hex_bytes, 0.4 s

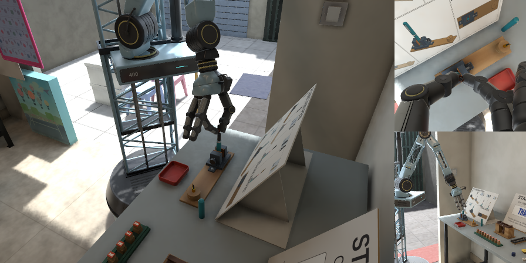R 55 490 738, 16 91 -39, -87 -6 -49, 3, tips 0 -14 175, 30 106 172, 0 13 177, -30 101 174. Camera 638, -1 57 82, 100 2 0

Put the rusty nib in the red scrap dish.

80D7F77CF8047E47FBFFF8008008008007F380A8008008008007BF81C
